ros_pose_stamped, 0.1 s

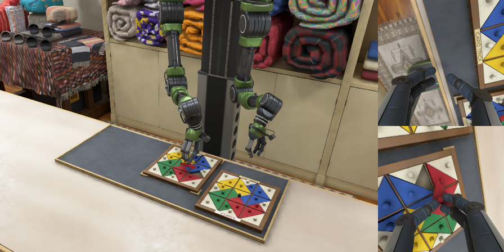R 532 135 985, 43 0 -90, 88 -23 42, 3, tips 0 -12 145, 12 11 147, -12 5 145. L 351 372 996, 0 0 -100, 93 -36 0, 20, tips 0 19 145, 12 -18 146, -12 -18 146. Base. Camera 1616 678 1809, -79 -40 -48, -46 89 3
right_pose: {position: {x: 0.5320, y: 0.1352, z: 0.9849}, orientation: {x: 0.766, y: 0.604, z: 0.171, w: 0.138}}
right_gripper: {position: 0.0025}
right_thumb: {thumb_x: 0.0000, thumb_y: -0.0116, thumb_z: 0.1452}
right_index: {index_x: 0.0115, index_y: 0.0112, index_z: 0.1467}
right_middle: {middle_x: -0.0115, middle_y: 0.0048, middle_z: 0.1448}
left_pose: {position: {x: 0.3513, y: 0.3725, z: 0.9960}, orientation: {x: -0.824, y: -0.567, z: -0.001, w: 0.001}}
left_gripper: {position: 0.0203}
left_thumb: {thumb_x: 0.0000, thumb_y: 0.0194, thumb_z: 0.1453}
left_index: {index_x: 0.0115, index_y: -0.0182, index_z: 0.1463}
left_middle: {middle_x: -0.0115, middle_y: -0.0179, middle_z: 0.1464}
base: {forward: 0.0000, left: 0.0000, turn_left: 0.000}

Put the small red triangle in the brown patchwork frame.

right_pose: {position: {x: 0.5214, y: 0.1715, z: 0.9693}, orientation: {x: 0.825, y: 0.536, z: 0.149, w: 0.103}}
right_gripper: {position: 0.0000}
right_thumb: {thumb_x: 0.0000, thumb_y: -0.0082, thumb_z: 0.1440}
right_index: {index_x: 0.0115, index_y: 0.0055, index_z: 0.1449}
right_middle: {middle_x: -0.0115, middle_y: 0.0048, middle_z: 0.1447}
left_pose: {position: {x: 0.3512, y: 0.3721, z: 0.9961}, orientation: {x: -0.824, y: -0.567, z: -0.002, w: 0.001}}
left_gripper: {position: 0.0202}
left_thumb: {thumb_x: 0.0000, thumb_y: 0.0193, thumb_z: 0.1453}
left_index: {index_x: 0.0115, index_y: -0.0183, index_z: 0.1462}
left_middle: {middle_x: -0.0115, middle_y: -0.0172, middle_z: 0.1463}
base: {forward: 0.0002, left: 0.0000, turn_left: 0.000}
